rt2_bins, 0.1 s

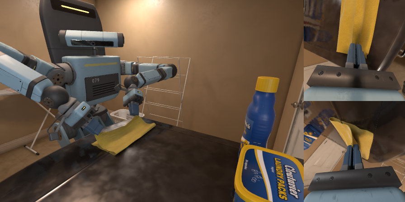R 522 -406 1096, 57 43 -70, -79 2 -62, 2. L 526 -192 1094, 51 -54 -67, -79 1 -61, 2. Camera 956 -762 1369, -49 82 -29, 86 51 2

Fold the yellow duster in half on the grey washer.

0 126 128 121 128 128 128 255 126 128 122 128 128 128 254
